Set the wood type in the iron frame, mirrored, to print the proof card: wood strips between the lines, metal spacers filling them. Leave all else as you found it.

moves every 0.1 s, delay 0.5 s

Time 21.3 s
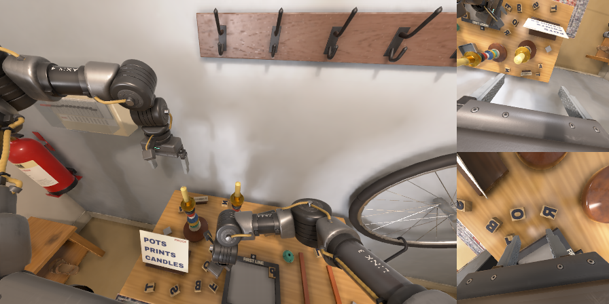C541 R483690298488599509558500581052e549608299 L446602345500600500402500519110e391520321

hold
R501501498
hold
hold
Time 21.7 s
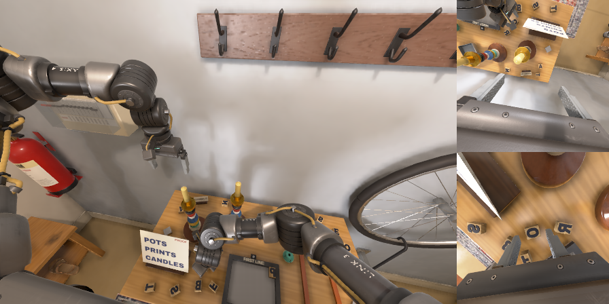C541 R474694299486598511563500578052e543609296 L446602345500600500402500519110e391520321

hold
hold
hold
R501500500
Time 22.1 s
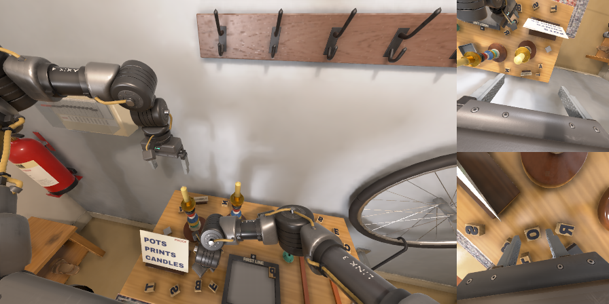C541 R474695299486598512563500578052e543610296 L446602345500600500402500519110e391520321

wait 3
R501506499500498500500
R501512499500496501500
R500516498500496501500
R501515499501497500500
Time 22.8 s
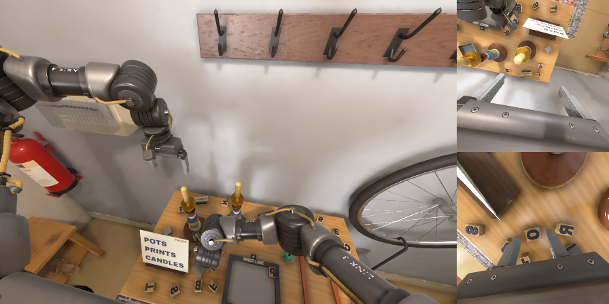C541 R474695299486598511563500578052e543610296 L446602345500600500402500519110e391520321

R501511499
R500507499
R500504498
hold
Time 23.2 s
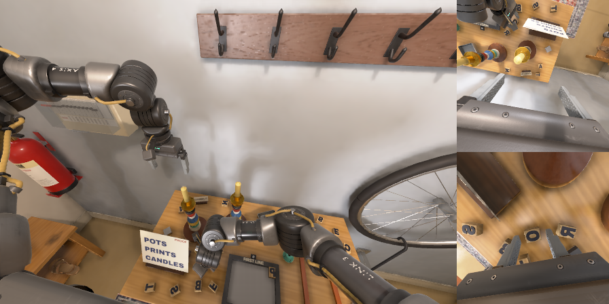C541 R474698299485598511560501580052e544611295 L446602345500600500402500519110e391520321

hold
R501501499500500500460
R501501499500500500460
R501500499500500500460
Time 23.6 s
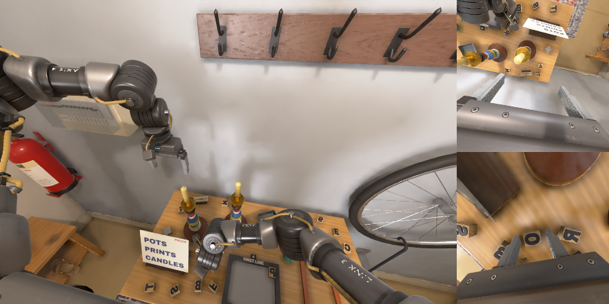C541 R474702299485598511559500581052e543612294 L446602345500600500402500519110e391520321

R501500499500500500466
hold
hold
R501492499500500501500
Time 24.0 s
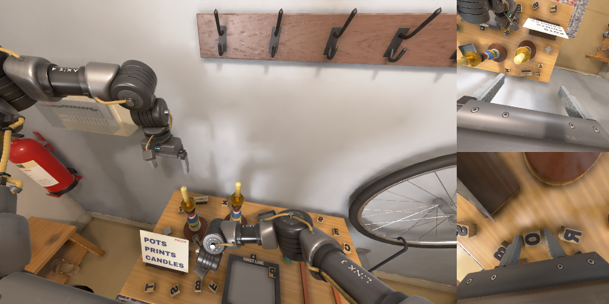C541 R474702299485598511559500581034e543612294 L446602345500600500402500519110e391520321

R504483498500499501500
R516480497500497500500
R532484496500494500500e531488515
R549490494500490500500e548489514
R562496493500487500500e561490511
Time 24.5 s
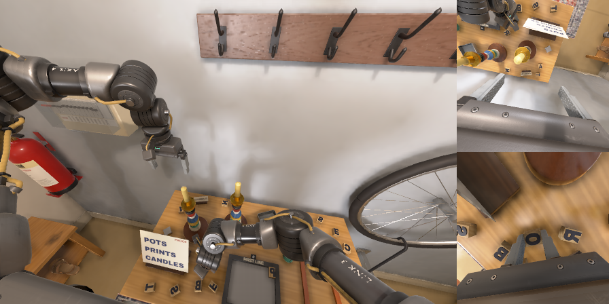C541 R474702299485598511559500581033e543612295 L446602345500600500402500519110e391520321

R568500492500486500500e566490505
R568501491499486500500e567489500
R567501491499486500500e567487496
R563502491500486500500e563487492
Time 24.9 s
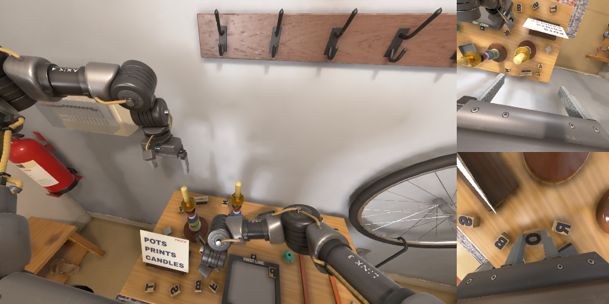C541 R482694299484598510554500584033e556608299 L446602345500600500402500519110e392520321

R557503492500488500500e556487489
R547504493500490500500e545489488
R535508495500493500500
R524511497500496500500
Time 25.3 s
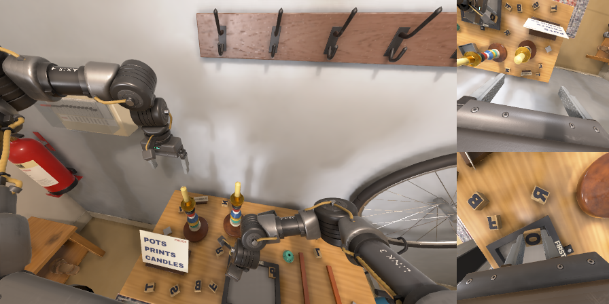C541 R508694296482598507537501593033e581605299 L446602345500600500402500519110e391520321

R513511498500498500500
R507510498
hold
R501504499
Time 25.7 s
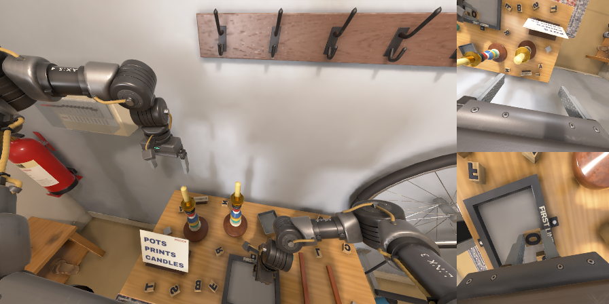C541 R529695294481598504522501598033e601602295 L446602345500600500402500519110e391520321

hold
hold
hold
hold
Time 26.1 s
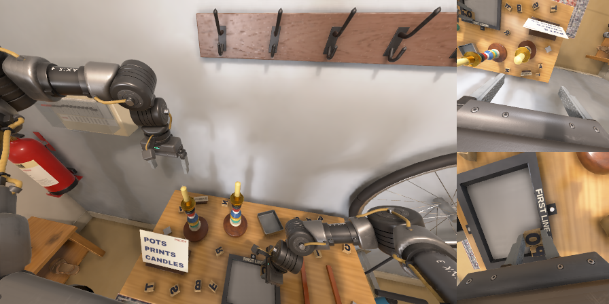C541 R534698293481598503519501598033e604603292 L446602345500600500402500519110e391520321

R502501499500499500500
R504502500
R505503501501498500500
R505503501
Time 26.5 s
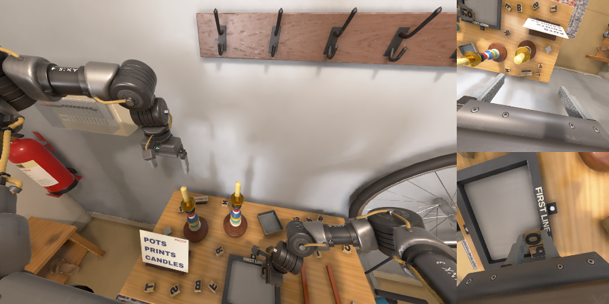C541 R534699293481598503519501598033e604603292 L446602345500600500402500519110e391520321

R504503500
R502503500
R502504499
hold
hold
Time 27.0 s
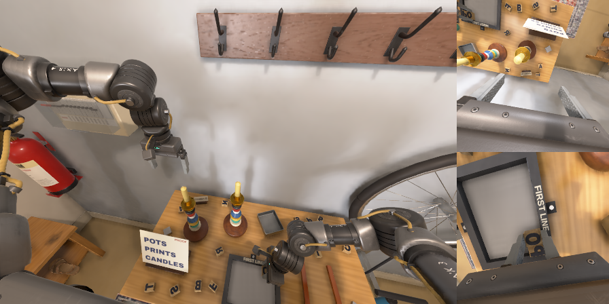C541 R535699294481598503517500598033e605603291 L446602345500600500402500519110e391520321

hold
R502501499500500500510 L500505501500500500460
R502501499500500500508 L499512506500500500460e505501503
L497529513500500500460e507507507
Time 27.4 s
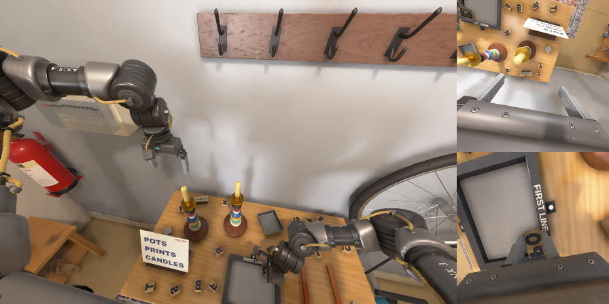C541 R535700294481598503517500598033e605604291 L446602345500600500402500519110e391520321

R502500499 L496544520501500500460
R501492499 L494558523501499500468
R501484501500499499500 L492564526
R506480507499497497500 L491566526501499500500
R511483513499494494519 L491566525501498500500
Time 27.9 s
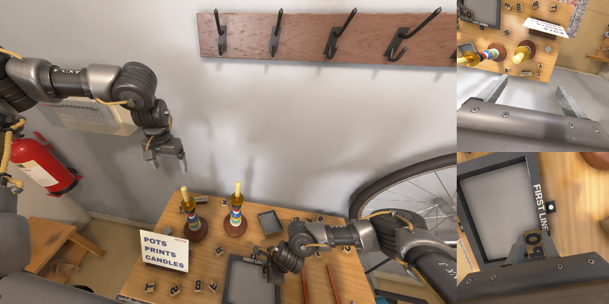C541 R536700294481598503517500598040e605603291 L445605347500600500402500519083e392521322

R517489521499491491500e486474522 L492566524502497500500
R520495525499488490500 L494565524503496500500
R519498524499489490500 L494566523504495500500
R515499518499492492500 L494567523504493499500
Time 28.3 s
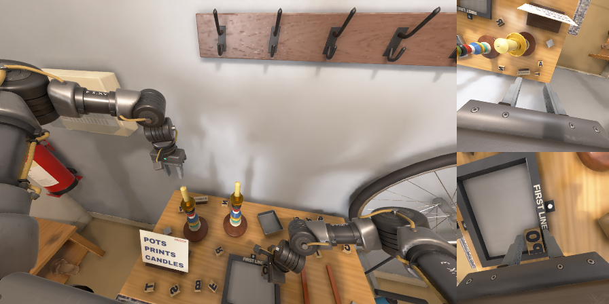C541 R536696294482598503517500599041e605600293 L442627357500600500402500518044e394536329

R510500511500495495500 L494565521505491499500
R507501507500497497500 L495562519506489499500
R504501503500498498500 L496555514505490500500
L498547510504492500500
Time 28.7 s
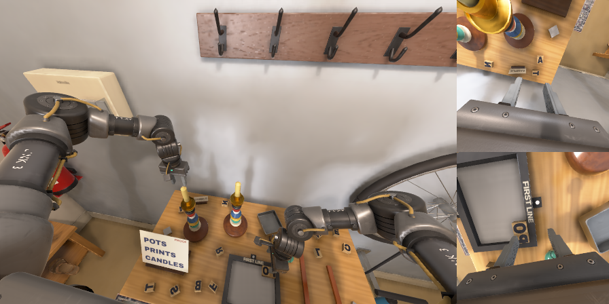C541 R542692303493600500504500600060e601592300 L439653367500600501401500514044e399553333

R502501499 L500537506503495500500
L501528503
L501518500502499500500
L501511499
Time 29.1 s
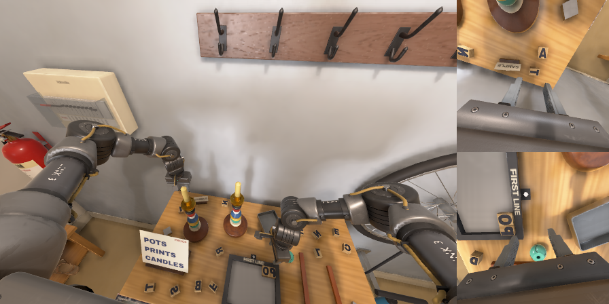C541 R546691308500600499497501600060e598590302 L437678376500600507400500501044e405572334

L500506499
L500503498
hold
L501501498
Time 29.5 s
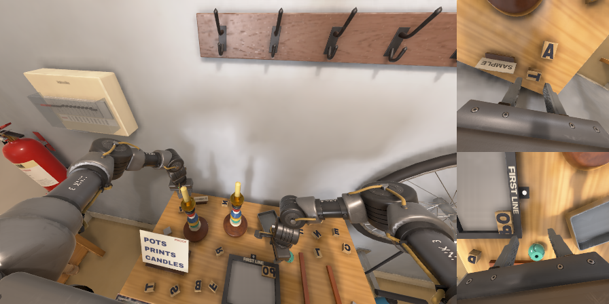C541 R546691308500600499497501600060e598590302 L436692379499600509400500495044e410582333

hold
hold
hold
hold
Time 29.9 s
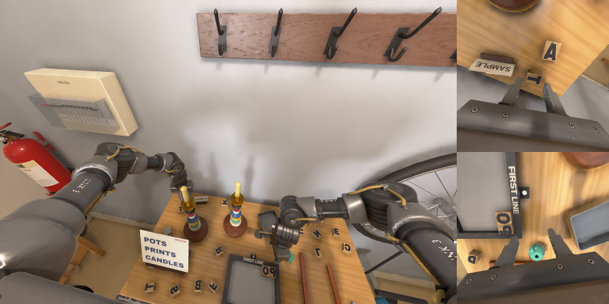C541 R546691308500600499497501600060e598590302 L436695379500599510400500495044e410583333

hold
L501499497
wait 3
L499505499
L498511500
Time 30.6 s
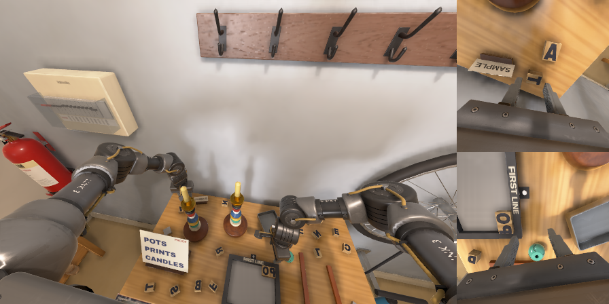C541 R546692308500600499497501600060e598590302 L436695379500599511400500495044e410583332

L498516500
L500515500500500500500
L500512499
L500507499
hold
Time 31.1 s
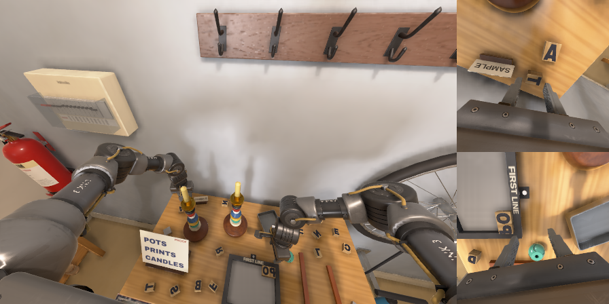C541 R546691308500600499497501600060e598590302 L435697379499599510400500495044e411585332

hold
hold
L501500499500500500460
L501500499500500500460
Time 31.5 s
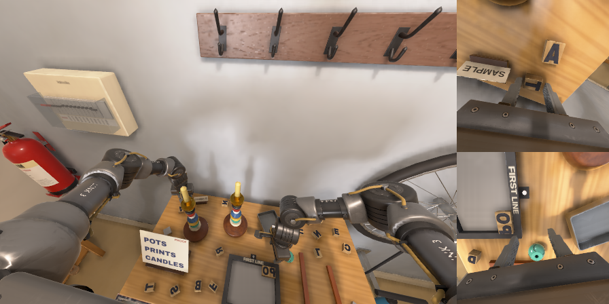C541 R546692308500600499497501600060e598590302 L435702379500599510400500495044e413589331

L501500498500500500460
L501499497500500500466
hold
hold
L500500499
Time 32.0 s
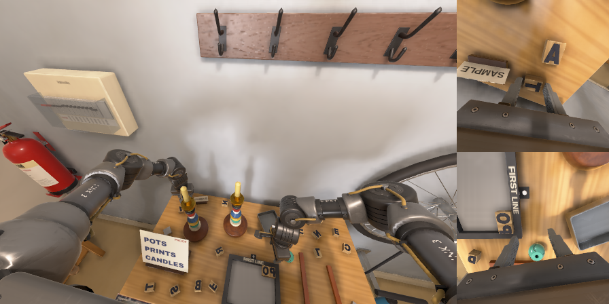C541 R546691308500600499497501600060e598590302 L435702379500599510400500495034e414590331

hold
hold
hold
L501489498
L502476498500501501500
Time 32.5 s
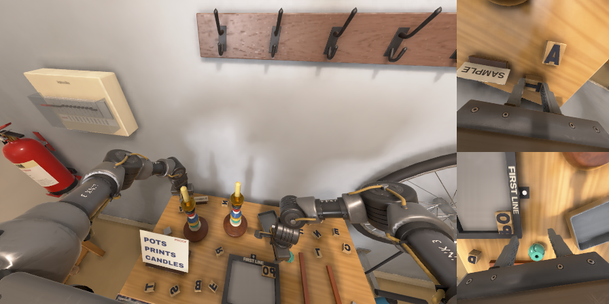C541 R546691308500600499497501600060e598590302 L435702379500600510400500495033e414589331

L507457500500505501500e493465509
L513444499499509500500
L518435499499512500500
L522432498498513500500
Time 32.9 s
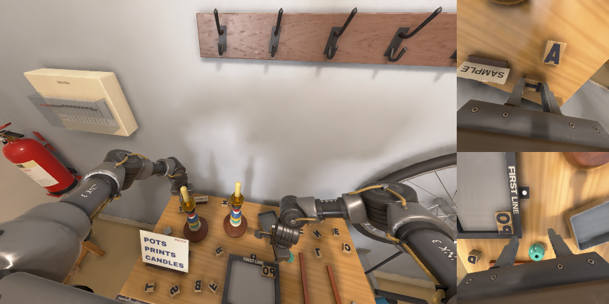C541 R546692308500600499497501600060e598590302 L435701379500600510400500495033e413589331

L525432497498515501500e506454508
L527435495498516501500e511453507
L531438490498517501500
L535441485498517501500
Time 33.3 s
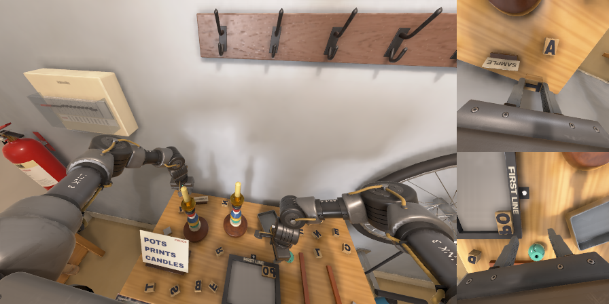C541 R546692308500600499497501600060e598590302 L439681380501600510400500505033e408573334

L541448475498517501500
L545459466498518501500
L546475456498518501500e524479503
L544489449498518501500e526489504
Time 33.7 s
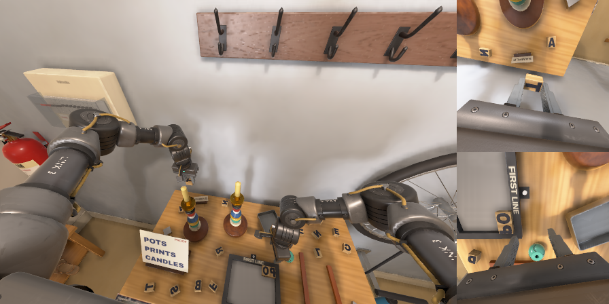C541 R546691308500600499497501600060e598590302 L450654378502600508404500526033e409554336

L539503442498519501500e524497504
L532513439498520501500e524504504
L524519438498521501500
L517521439498522501500
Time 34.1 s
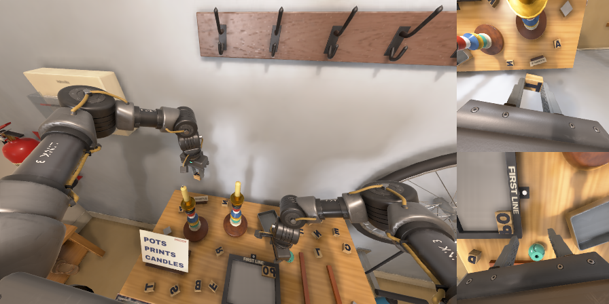C541 R546691308500600499497501600060e598590302 L466638367502600505413499548033e415543337

L510521446498521501500
L506520453498519501500
L503516464499516501500
L502513473499512501500
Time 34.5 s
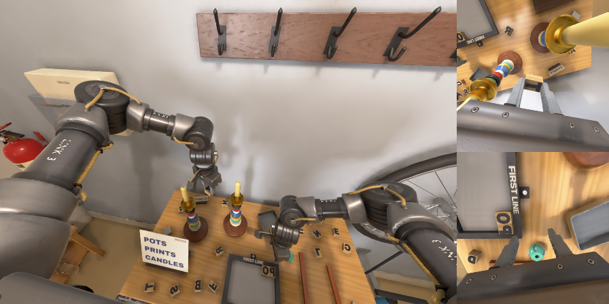C541 R546691308500600499497501600060e598590302 L479641344501600503429499570033e425543339

L500509482499508501500
L500506488500505501500
L500503493
L501502496
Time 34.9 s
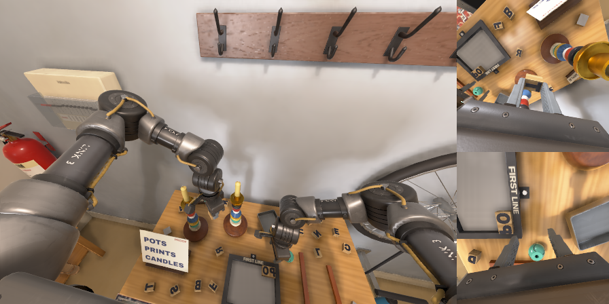C541 R546691308500600499497501600060e598590302 L482649326501600501450500587033e432550340

L501501498500500500500
hold
hold
hold
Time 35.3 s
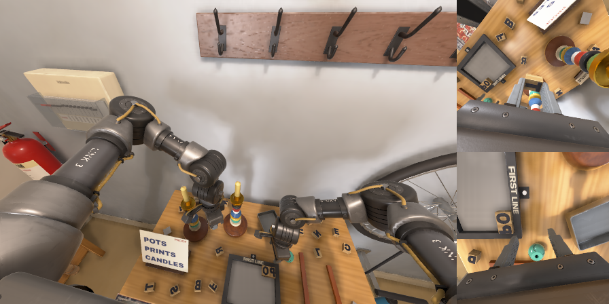C541 R546691308500600499497501600060e598590302 L482651321500600500457500590033e435552340

hold
B498500505
B493500519
R500500499 B485500538
R497500499 L496501498 B481499550
B481499551
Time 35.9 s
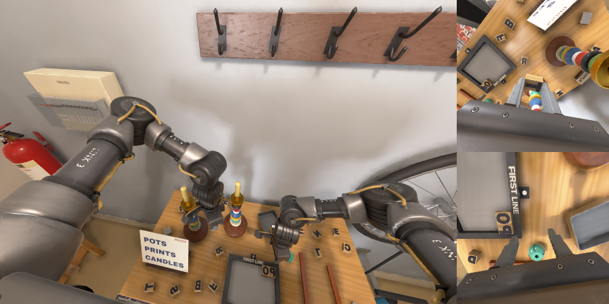C541 R546691308500600499497501600060e598590302 L482651321500600500457500590033e435552340

B485499542
B493500523
L508502502
hold
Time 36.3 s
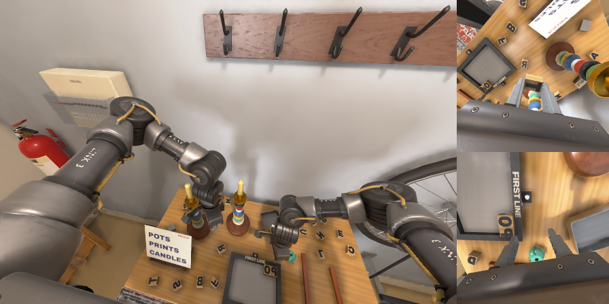C541 R544692310499600499497501600060e592590305 L480651322499600500457499590033e428553339

R503502500
hold
L495500498
hold
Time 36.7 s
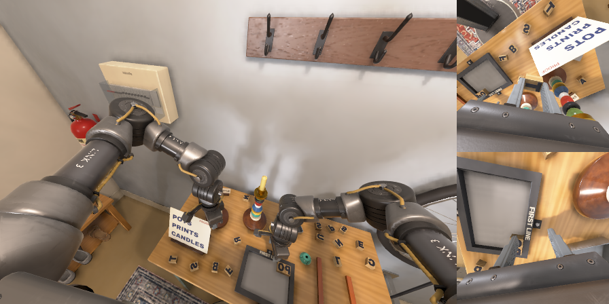C540 R547691311501600499497501600060e599591306 L482652323501600500457500590033e436553344

hold
hold
hold
hold
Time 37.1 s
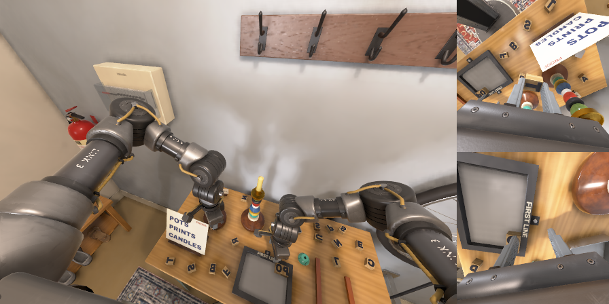C540 R546692311500600499497501600060e597590305 L482652323499600500457500590033e433553343

R499499500500500500492
R504494502
R513489506501501500500
R531490514501503500500
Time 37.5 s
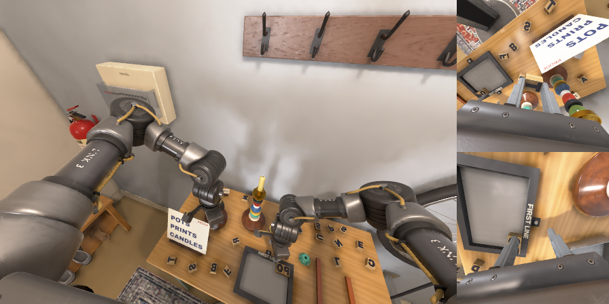C540 R545692311500600499497501600060e596590305 L482652323499600500457500590033e433553343

R548494522501506500500
R560500527500507500500
R564502529500507500500e536484483
R565504530500507500500e530486484
